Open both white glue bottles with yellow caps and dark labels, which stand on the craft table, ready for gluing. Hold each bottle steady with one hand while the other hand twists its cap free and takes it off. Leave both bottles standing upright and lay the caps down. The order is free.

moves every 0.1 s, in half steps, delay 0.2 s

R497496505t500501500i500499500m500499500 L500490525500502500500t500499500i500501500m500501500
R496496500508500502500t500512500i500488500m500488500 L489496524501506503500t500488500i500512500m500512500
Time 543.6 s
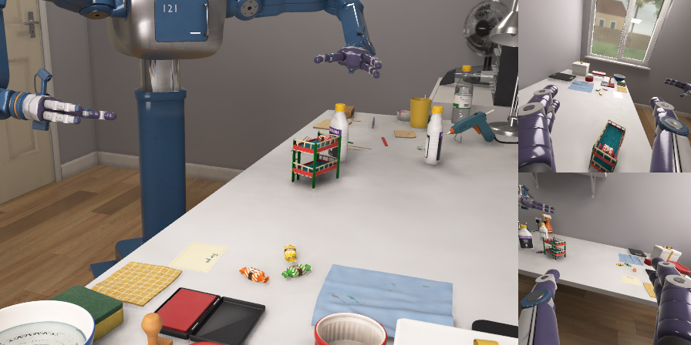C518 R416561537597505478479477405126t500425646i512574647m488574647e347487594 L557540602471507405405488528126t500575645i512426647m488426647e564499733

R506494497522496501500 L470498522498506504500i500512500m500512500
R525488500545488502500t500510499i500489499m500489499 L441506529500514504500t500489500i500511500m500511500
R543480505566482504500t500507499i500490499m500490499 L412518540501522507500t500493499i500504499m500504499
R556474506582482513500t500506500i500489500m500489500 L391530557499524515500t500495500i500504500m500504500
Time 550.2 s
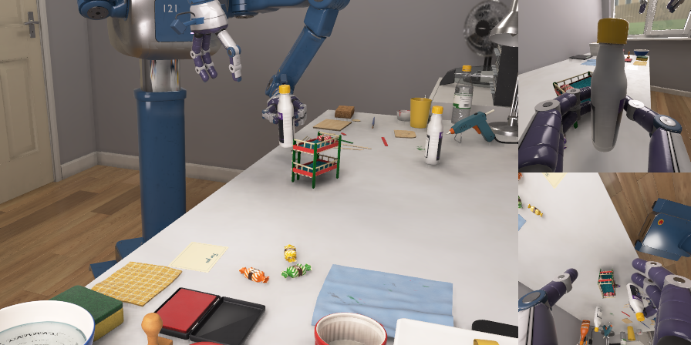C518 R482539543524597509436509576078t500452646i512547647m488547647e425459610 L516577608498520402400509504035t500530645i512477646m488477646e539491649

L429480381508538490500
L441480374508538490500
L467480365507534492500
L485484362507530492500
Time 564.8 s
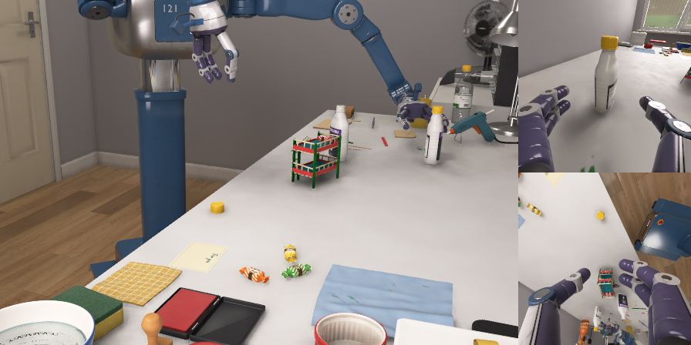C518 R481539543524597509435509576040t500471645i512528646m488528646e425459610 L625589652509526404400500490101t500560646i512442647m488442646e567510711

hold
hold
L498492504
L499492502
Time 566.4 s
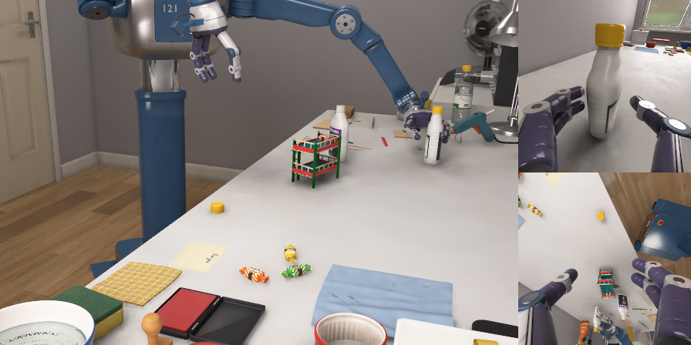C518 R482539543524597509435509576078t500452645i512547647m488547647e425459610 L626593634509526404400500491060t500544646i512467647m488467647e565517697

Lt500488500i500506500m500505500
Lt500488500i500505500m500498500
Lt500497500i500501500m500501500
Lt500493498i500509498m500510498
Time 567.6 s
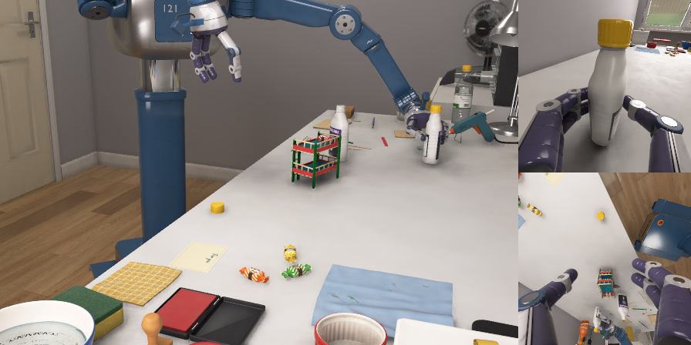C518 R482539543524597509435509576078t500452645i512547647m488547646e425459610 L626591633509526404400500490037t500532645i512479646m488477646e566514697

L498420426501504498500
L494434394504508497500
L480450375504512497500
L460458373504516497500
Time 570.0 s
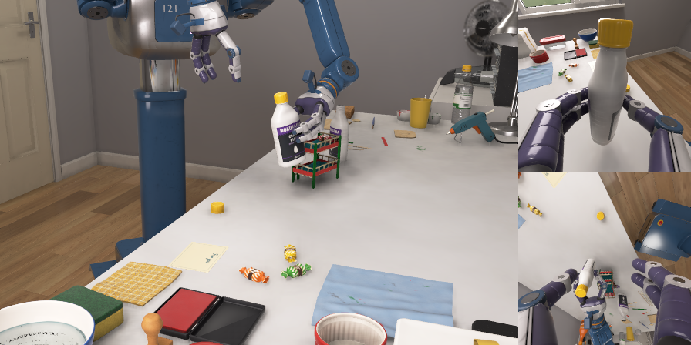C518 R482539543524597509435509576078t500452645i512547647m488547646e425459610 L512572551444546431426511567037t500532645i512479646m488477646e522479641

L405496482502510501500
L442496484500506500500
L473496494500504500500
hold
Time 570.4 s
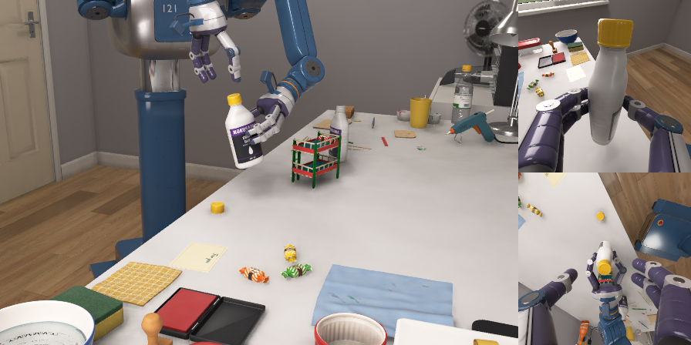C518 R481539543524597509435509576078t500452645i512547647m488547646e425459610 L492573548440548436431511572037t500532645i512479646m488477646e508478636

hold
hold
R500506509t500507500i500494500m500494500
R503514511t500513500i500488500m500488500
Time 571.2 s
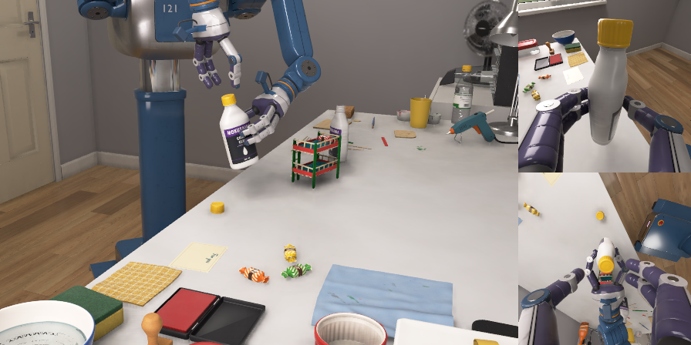C518 R483545544522597509435508576053t500465645i512535647m488535647e427462609 L492573548440548436432511572037t500532645i512479646m488477646e508479635

R503524511t500512500i500488500m500488500
R501512510t500512500i500488500m500488500
Rt500503499i500497499m500498499
Rt500509496i500493497m500493497
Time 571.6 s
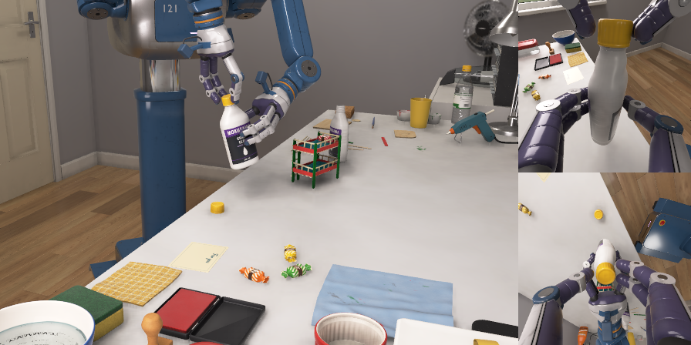C518 R485551545522597509435508576025t500479646i512521647m488521647e429464608 L492573547440548436432511572037t500532645i512479646m488477646e508479635

Rt500517492i500489495m500486494
Rt500521490i500485494m500482493
Rt500520491i500487495m500482494
Rt500514495i500491498m500486496
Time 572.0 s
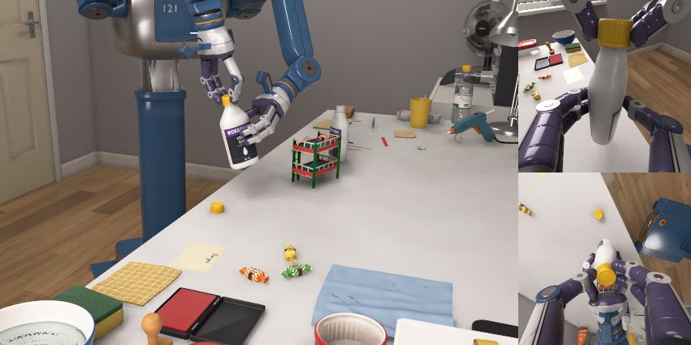C518 R485551545523597509435508576020t500482644i512516645m488521646e429464608 L492572548440548436432511573037t500532645i512479646m488477646e508479635

Rt500513495i500493498m500487496
hold
R498498508498496499500i500492497
R498498508498488499500
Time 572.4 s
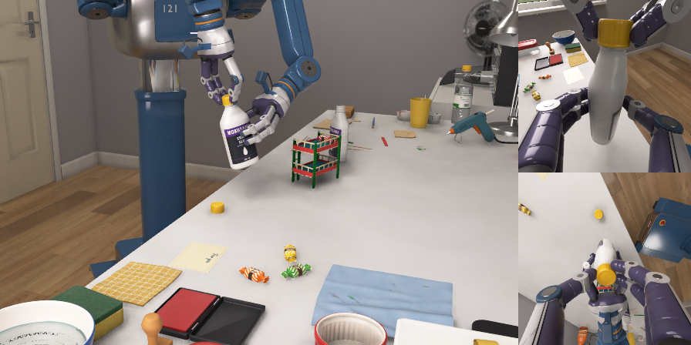C518 R485551545522597509435508576020t500482644i512516645m488521646e429464608 L492573548440548436432511572037t500532645i512479646m488477646e508479635

R500498509496478498500
R500496509493468496500
R499496511491458495500t500516494i500490496m500485495
R499496511488444493500t500518493i500488496m500483495 L494494506
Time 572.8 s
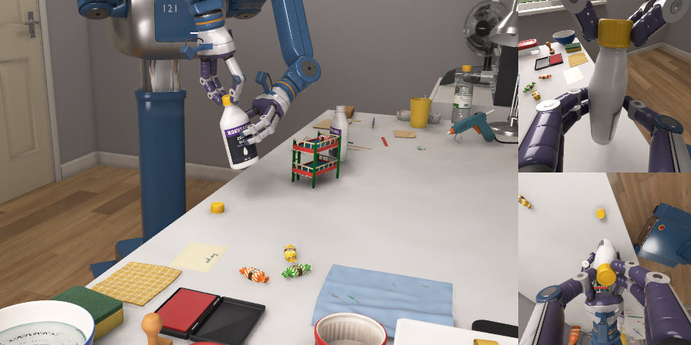C518 R485551545522597510426510566020t500482644i512516645m488520646e429465608 L492573547440548436432511572037t500532645i512479646m488477646e508479635

R500496509483432493500t500520492i500486495m500482494
R500496509480412491500 Lt500474491i500517495
R500496512476396489500
R500498512474390488500
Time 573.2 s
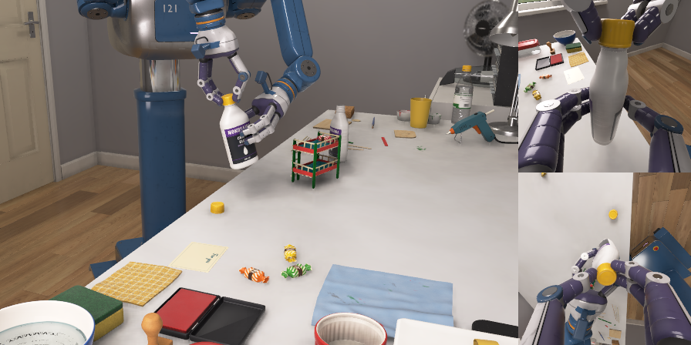C518 R485551545522597510405519523019t500482644i512516645m488520646e429465608 L492572547440548436431511572036t500532646i512479646m488478646e507478635

R500496512474390488500
R500496512474388488500
R498496512474386488500
R498496512474386488500
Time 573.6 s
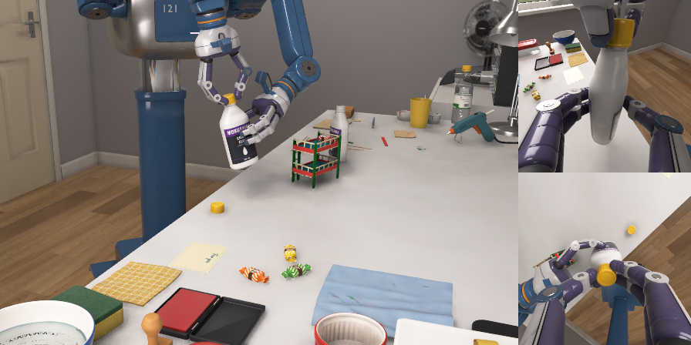C518 R486551545522597509419523446019t500482644i512515645m488520646e430465609 L492572548440548436432511572037t500532646i512479646m488478646e508478635

R498496512474386488500
R497496514475386487500
R495498513475386487500
R495498513474388488500
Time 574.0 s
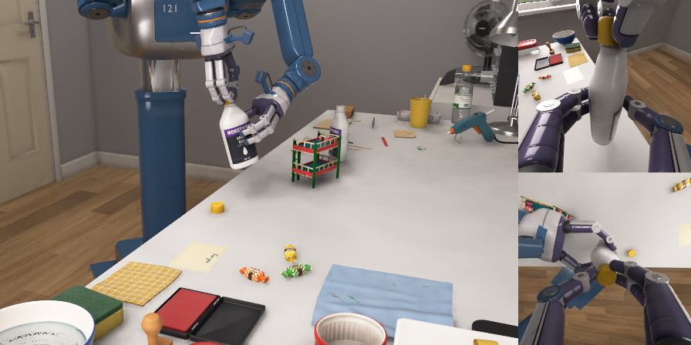C518 R486551546522597509486513402019t500482645i512515645m488520646e430464609 L492572548440548436432511572037t500532645i512479646m488478646e508478635

R494498511474386488500
R494498511474388488500
R494498511474386488500
R494498511476388489500
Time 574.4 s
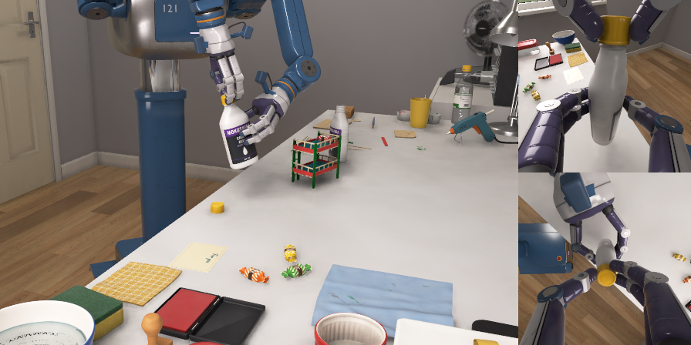C518 R485551546522597509561493421019t500482645i512515645m488520646e429463610 L492572548440548436432511572037t500532645i512479646m488478646e508478635

R495498509474386488500
R494498506474386488500
R494498506474386490500
R494498506474388490500
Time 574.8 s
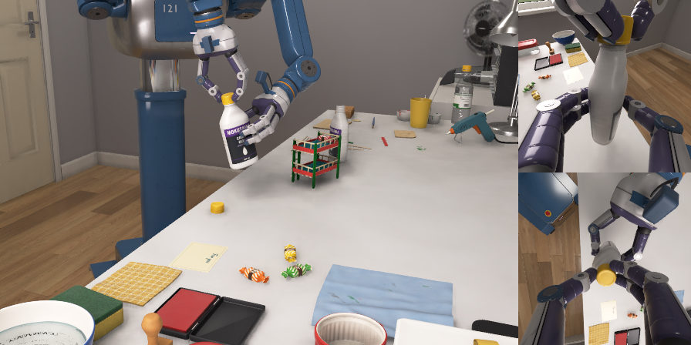C518 R484551546523597509597478491019t500482645i512515645m488520646e429462610 L492572547440548436432511572037t500532645i512479646m488478646e508479635

R496498507474388488500
R497498505474388488500
R498498504474388490500
R498496504474388490500
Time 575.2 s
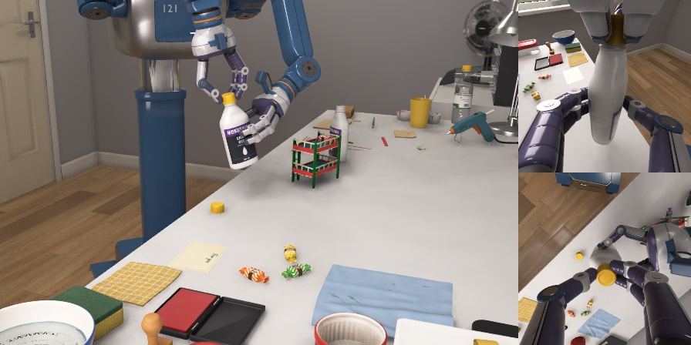C518 R484551546523597509571477567019t500482645i512515645m488520646e429463609 L492572548440548436432511572037t500532645i512479646m488478646e508479635

R500496504474388490500
R499494506476398489500
R499490506480412491500
R496484507487444495500i500489495m500481492
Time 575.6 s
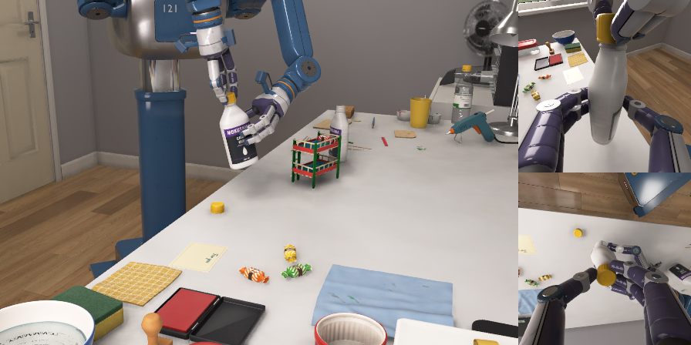C518 R484550545522597509502490599019t500482645i512515645m488520646e429463609 L492572547440548436432511572037t500532645i512479646m488477646e508479635

R494482506495478497500
R496486507t500517493i500491497m500483494
Rt500513495i500495498m500486495
hold
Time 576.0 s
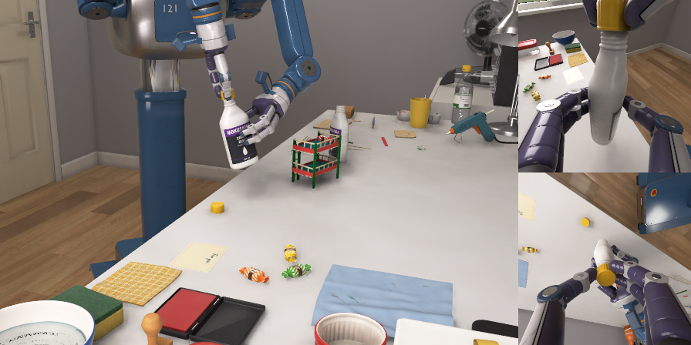C518 R483548545522597509477496597019t500482645i512515645m488520646e428462609 L492572548440548436432511572037t500532645i512479646m488477646e508479635

Ri500494498
R497496510
R495488509
R492478507 L501496507
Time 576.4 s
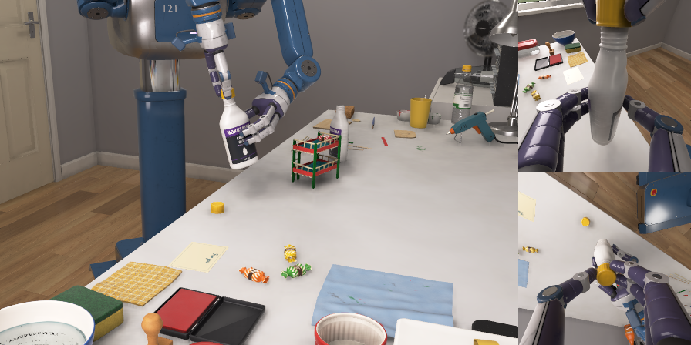C518 R483548545522597509478496597019t500482645i512515645m488520646e428462609 L492572547440548436432511572037t500532645i512479646m488477646e508479635

R492474507 L516496516
R493478508502502501500 L538494526
R498498508505512503500 L573482538499496502500
R502522513510528503500 L602468542499492502500
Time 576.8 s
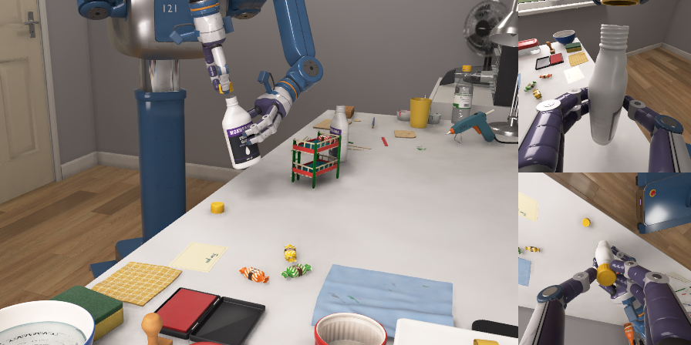C518 R482544544522597510478495597019t500482645i512515645m488520646e427461609 L496572549440548436432511573037t500532645i512479646m488477646e511478637

R506544517514552503500 L613444535498488504500
R508554518518572505500 L612422520498484504500
R508554518521586507500t500514494i500492497m500485495 L611414518496480503500
R506554517521590507500t500516493i500490496m500483494 L615418524496478503500
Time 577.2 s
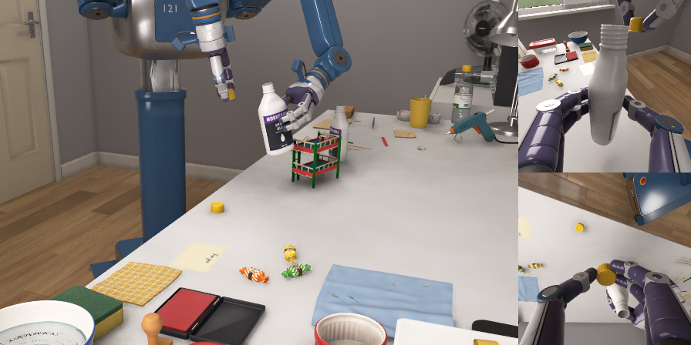C518 R484552546523597511513486598019t500482645i512515645m488520646e428464608 L518562555444546431426510567037t500532645i512479646m488477646e526471646

R506550517521592507500t500519492i500489496m500482493 L620434539495476504500
R506546517522594505500t500520491i500488495m500481493 L626450553495474504500
R507542516522594505500 L626466565495472504500
R506544515524594506500 L630474571495470504500
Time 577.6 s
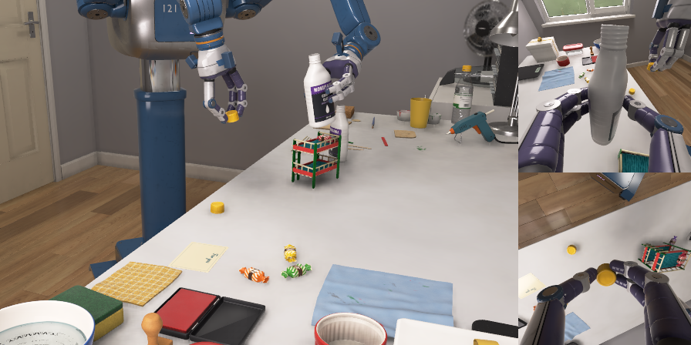C518 R486563547525596511571475566019t500482645i512515645m488520646e430469607 L542549561455542421416510553037t500532645i512479646m488477646e540465662

R506544515524594506500 L629482577494470506500
R506542515522594505500 L627488581496472507500
R505544516522592505500 L625492584497470505500
R505544516523594504500 L627496588497470505500
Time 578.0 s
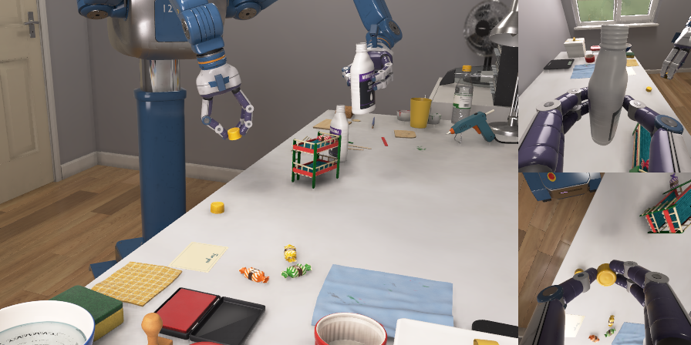C518 R487573549527596510596473503018t500482645i512515645m488520646e432473606 L568545575469537412407507536037t500532645i512479647m488477646e554467682

R505546516523592504500 L621502591495472504500
R504548514525594505500 L621508596495472504500
R506552515526592503500 L614518597497472505500
R506558515527592501500 L612526600497474505500
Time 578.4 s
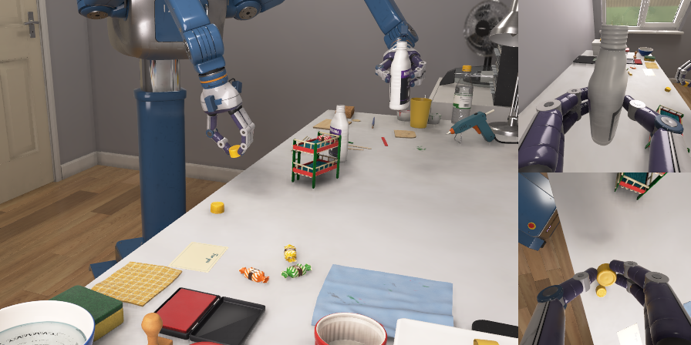C518 R489583550528596507576482438019t500482645i512515645m488520646e434478605 L593547592485533407402505517037t500532645i512479647m488477646e563476702

R505572516525580500500 L603538602498476504500
R505580516522562498500 L592552603498478504500
R502570513514538496500 L576570603498480504500
R500546509506514497500 L559580596499484502500
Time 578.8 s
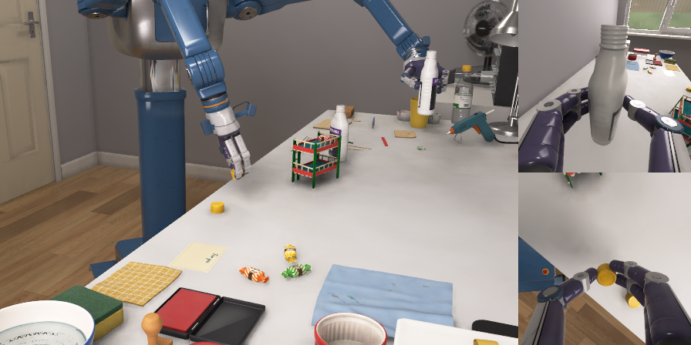C518 R491598552531595508530498405019t500482645i512515645m488520646e435489602 L615556611500530405400501501037t500532645i512479647m488477646e566487713

R498524508t500517493i500491497m500482494 L540586586
R497510510501500498500t500512495i500495498m500486495 L526588573
R497500510 L514586558
Rt500514495i500493498m500485495 L507580541
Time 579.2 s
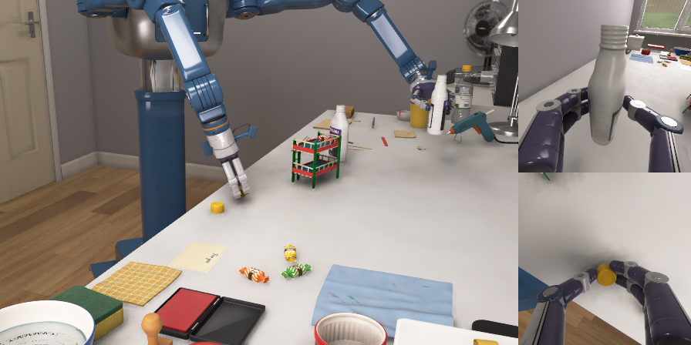C518 R491606552532594508523500403019t500482645i512515645m488520646e434496601 L626575628506529404400500494037t500532645i512479647m488477646e568499707

Rt500516493i500491497m500483494 L500572525i500519493
Rt500518492i500489496m500481493 L494558511
Rt500520491 L492536502
Ri500489496 L490518501
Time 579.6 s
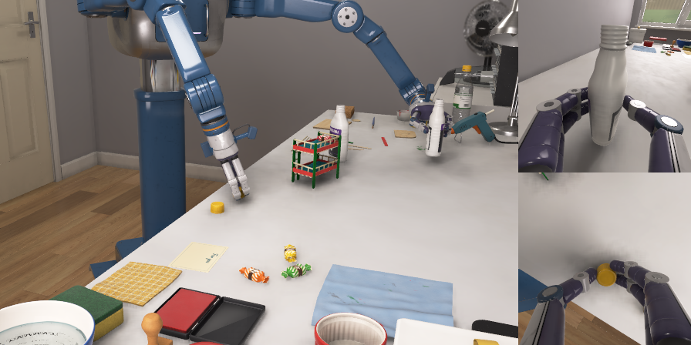C518 R491606552533594508523500403019t500482644i512515645m488520646e434496601 L628590633505529404400500494037t500532645i512479647m488477647e566515697

Rm500480493 L492502502
hold
hold
hold
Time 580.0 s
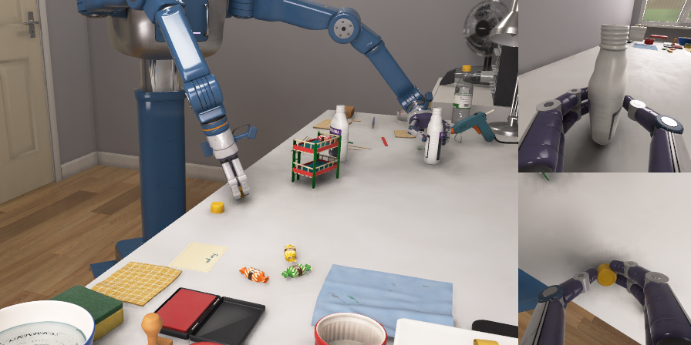C518 R491606552533594508523500403019t500482644i512515645m488520646e434496601 L627593633506529404400500494037t500532645i512479646m488477647e565519696

Rt500510496i500494498m500490497 L495496504t500487497i500510497m500510497
Rt500500501i500499500m500499500 Lt500500501i500501500m500501500
Rt500498500i500502500m500502500 L495496504t500502500i500498500m500498500
Rt500496500i500504500m500504500 Lt500504500i500496500m500496500
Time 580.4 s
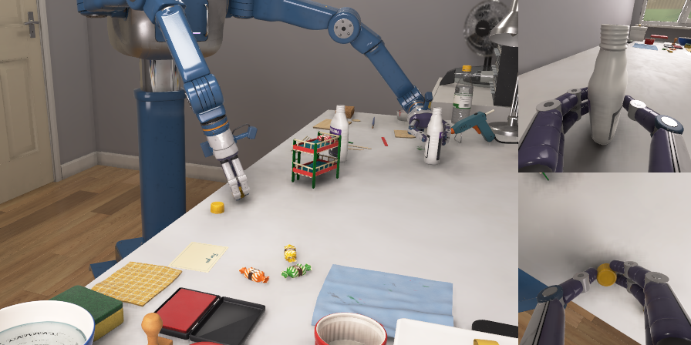C518 R491606552533594508523500403020t500481645i512515645m488521646e434496601 L627593633506529404400500494038t500533646i512478647m488477647e565519696

Rt500492499i500510500m500508500 Lt500509499i500484500m500486500
Rt500491500i500512501m500508500 Lt500520499i500475499m500477499
Rt500494501i500509501m500509501 Lt500513500i500480500m500481500
Ri500504501m500507501 Lt500505500i500489500m500489500
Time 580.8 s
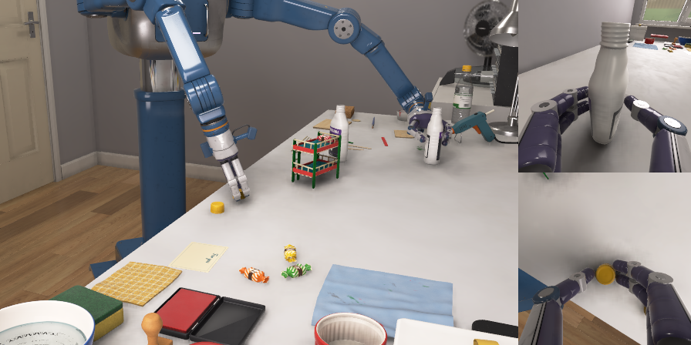C518 R491606552533594508523500403034t500474645i512524646m488526646e434496601 L627594633506529405400500494061t500543645i512465647m488465647e565519696

Rm500506501 Lt500498500
hold
hold
Rm500502500
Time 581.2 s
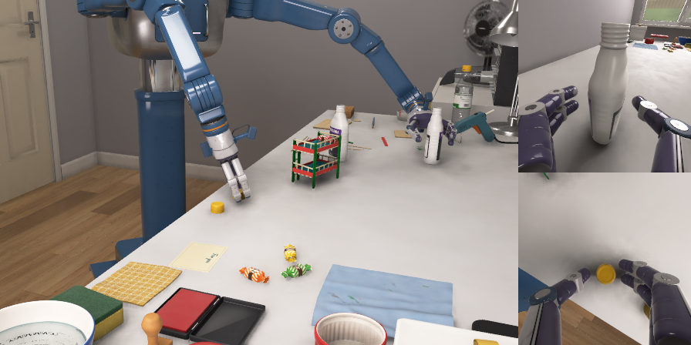C518 R491606552533594508523500403042t500471646i512528647m488532647e434496601 L627594633506529405400500494077t500548645i512454647m488454647e565519696

Rm500501500
L495494504
Rm500500501
Rm500499501
